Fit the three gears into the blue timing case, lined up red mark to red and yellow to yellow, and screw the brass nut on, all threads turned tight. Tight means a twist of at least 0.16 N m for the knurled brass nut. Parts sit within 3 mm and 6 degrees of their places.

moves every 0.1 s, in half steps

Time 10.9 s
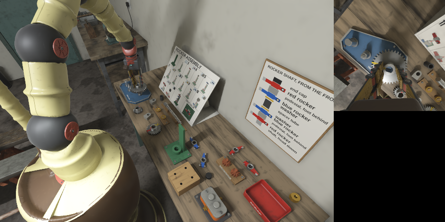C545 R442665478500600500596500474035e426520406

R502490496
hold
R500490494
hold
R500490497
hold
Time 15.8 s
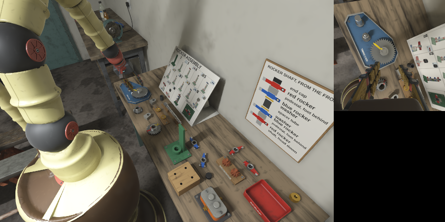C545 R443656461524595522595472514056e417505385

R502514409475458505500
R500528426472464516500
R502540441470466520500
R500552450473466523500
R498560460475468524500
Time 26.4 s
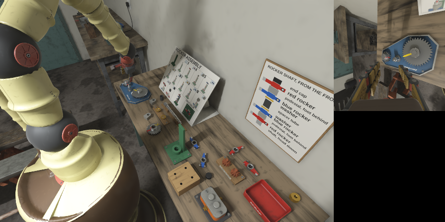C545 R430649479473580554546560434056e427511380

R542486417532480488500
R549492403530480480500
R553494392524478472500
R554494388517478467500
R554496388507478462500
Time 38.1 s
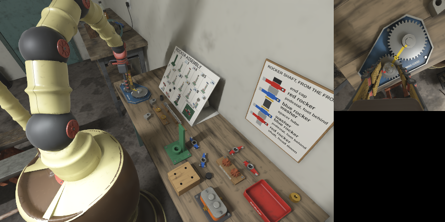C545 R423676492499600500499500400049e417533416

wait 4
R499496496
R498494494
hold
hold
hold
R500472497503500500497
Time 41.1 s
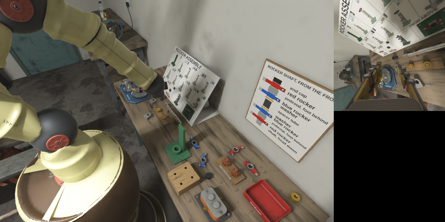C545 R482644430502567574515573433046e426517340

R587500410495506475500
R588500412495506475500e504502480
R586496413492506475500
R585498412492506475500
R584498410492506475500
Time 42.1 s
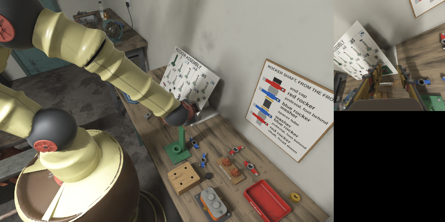C545 R524644385535567565535555424046e429520331

R573502401486508480500e524506485
R572500402485506479500e532504486
R573504401484506482500e538506483
R574508402484506482500e541512481
R576510404483504486500
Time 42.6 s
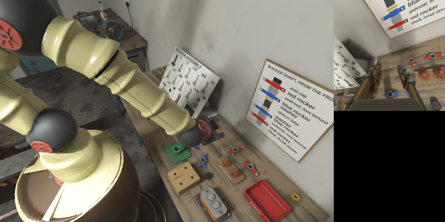C545 R542645360549567556539541417046e437523327

R577510408482504489500
R581512410478504493500
R581516413476504499500
R582516417471502506500
R577518427469502516500e581504487
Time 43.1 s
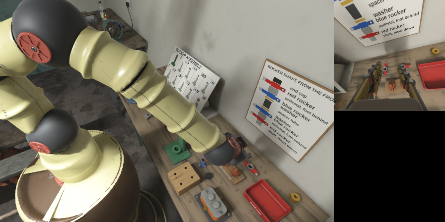C545 R562649338552574543539524411046e452525321

R573518435467500520500
R569516442470500523500
R565518447470500526500
R564518448471500527500
R567520449471498530500
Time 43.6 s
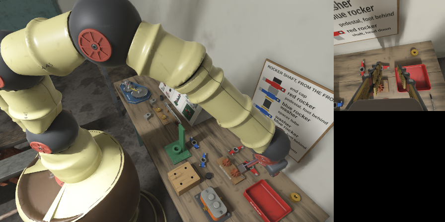C545 R579655323534591524537510408046e475525319

R570524446472496535500e609562499
R571528445472498535500
R570534446473498531500
R566534451478498527500
R561542461488496510500
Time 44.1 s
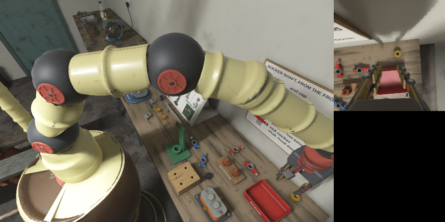C545 R596662310506600505538502408046e499544318

R558552469500496484500
R540556479506498474500
R521550490
R508534503501500492500
R504520507
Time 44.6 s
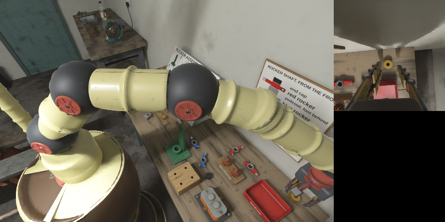C545 R605675305515599507540501408046e504555314

hold
R498496501
hold
hold
hold
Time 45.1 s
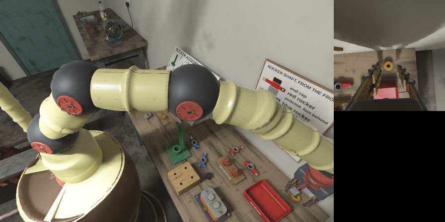C545 R606676305516599507540500408046e504555314

R497496503
R495496504
hold
hold
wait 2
R497500500
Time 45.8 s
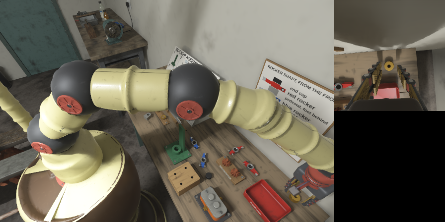C545 R605676306516599507540500408046e504555315

R498504501
R498508501
R498508501
R498506501
R498506501
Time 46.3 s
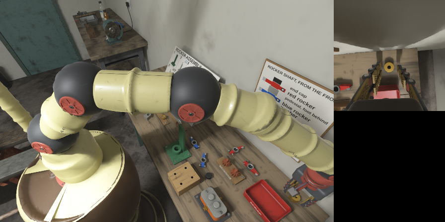C545 R606679306516599507540500408046e505556315

R498506501
R498508501500500500471
R498508501
R500506500
R500502500
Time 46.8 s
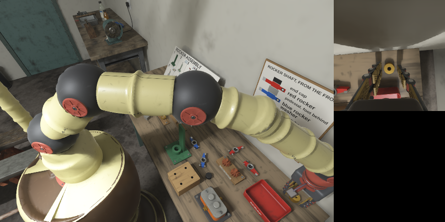C545 R606682306515599507540500408045e506559315

hold
R496496501
hold
hold
hold
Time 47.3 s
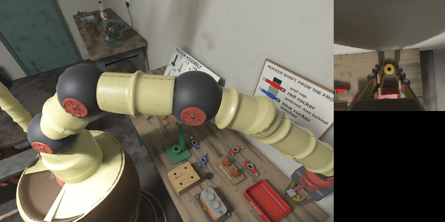C545 R606682306516599507540500408029e506559315

hold
hold
R497466500500496500500
R494436502500490500500
R483402514502478499500
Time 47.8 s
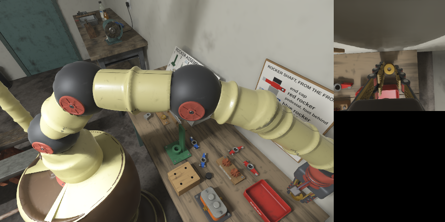C545 R606674307516599507544500410028e504555315

R464398528500466500500
R445404547500458500500
R430420560498454501500
R416442571500454503500
R413454577501454502500
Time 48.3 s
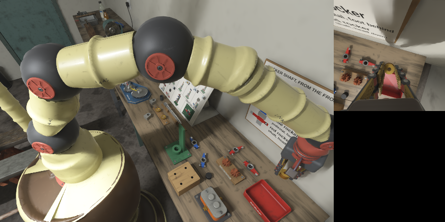C545 R591655320513598512573499432028e492535320

R410466579501454502500
R408472581501454502500
R407478582500454503500
R408482583500454503500
R408486583500454503500
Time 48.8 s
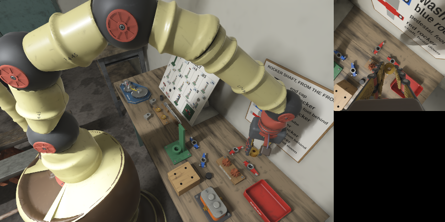C545 R569650341507599515594499465028e479523328

R408490583501454502500
R408492586501454502500
R409492588501454502500
R411492589500454503500
R413492590500454503500
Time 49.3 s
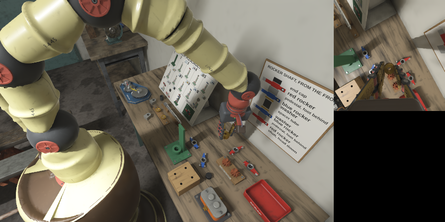C545 R547649362500599516600499503028e467515337

R415494591501454502500
R416496593501454502500
R417496594501454502500
R419496596501454502500
R417498594501454502500
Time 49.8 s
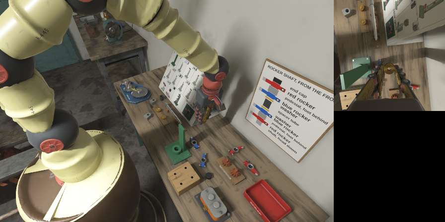C545 R528648385494599515591500541028e458512346

R417496594501454502500
R415496591501454502500
R415496591501454502500
R413494590501454502500
R415492591501454502500
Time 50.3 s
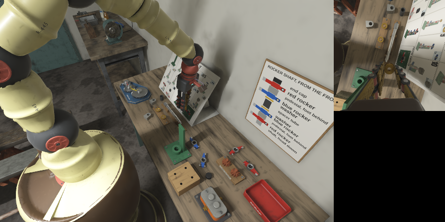C545 R507648408488599511569500573028e450510355

R415490588503454503500
R415490588503454503500
R415488588501454502500
R416484590501456502500
R418484588501456502500
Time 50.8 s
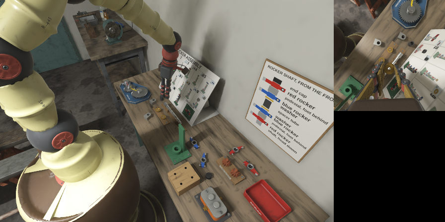C545 R487645431485599505536501593028e443510365

R418488588501454502500
R416492587501454502500
R415494588503454503500
R414500587504454502500
R414504584503454500500
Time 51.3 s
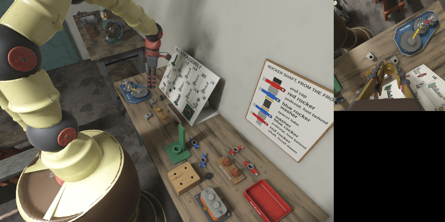C545 R466645453483599499497501600028e437513378

R414506584501456502500
R414508584501456502500
R414512584501454502500
R414516581501454502500
R414518581503454503500
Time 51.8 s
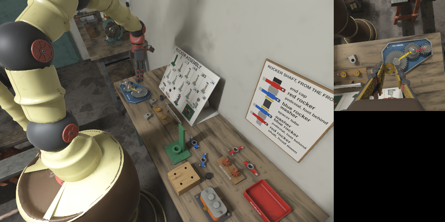C545 R445648474485598492459501591028e430521394

R414524578503456503500
R415530575503456500500
R418538570503456500500
R430544557503460500500
R449548538501468502500
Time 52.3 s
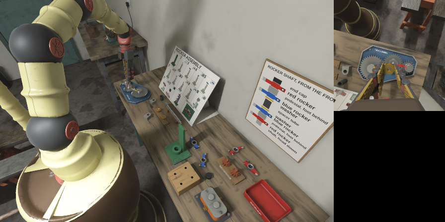C545 R426658492488598487429501570028e421533410

R472542516503482500500
R487532500503492500500
R496516493
R500504494
hold
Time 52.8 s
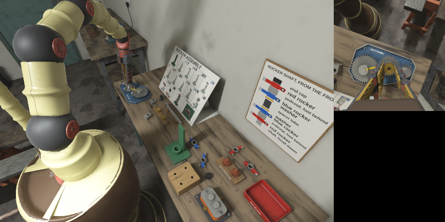C545 R423664493489599487425500566028e419538414

hold
hold
hold
hold
R502494493
hold
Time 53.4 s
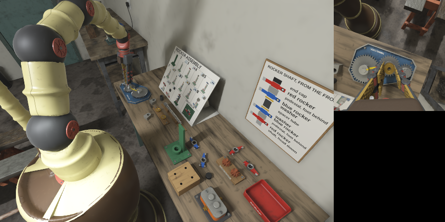C545 R423664493489599487425500566028e420538414

hold
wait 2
R500498497
R500502497
R500504497
R500506500
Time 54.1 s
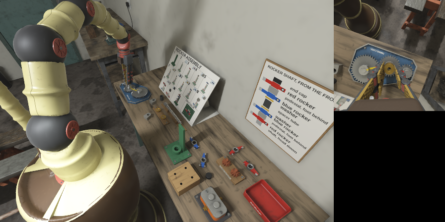C545 R423665493489599487425500566028e420538414

R500506500
R500506497
R500506497
R500506497
R500506497
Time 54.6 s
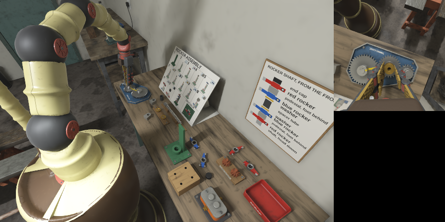C545 R423668493489599487425500566028e420540415

R500506497
R500506497
hold
R500496497
hold
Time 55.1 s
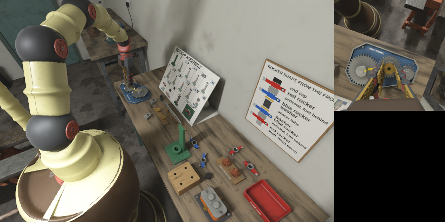C545 R423669493489599487425500566028e420541415

hold
hold
hold
hold
R500496497500500500518
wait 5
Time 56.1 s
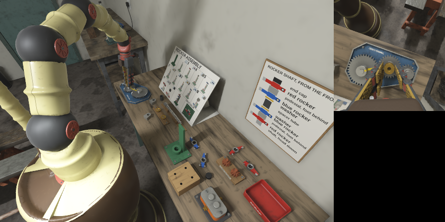C545 R423669493489599487425500566038e420541415

hold
hold
hold
hold
R499496496509492495500
R499496496517486489500
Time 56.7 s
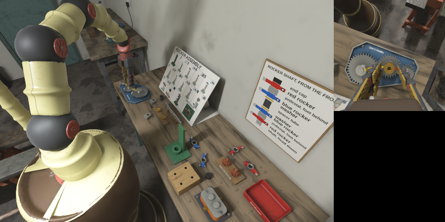C545 R424669493491599490423500564046e420540415

R496494493521484485500
R498494494518486484500
R499496496511492491500
hold
hold
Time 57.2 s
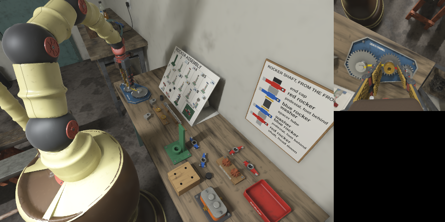C545 R423669492500600500418500558046e416535409

R500496497500500500478
hold
hold
hold
hold
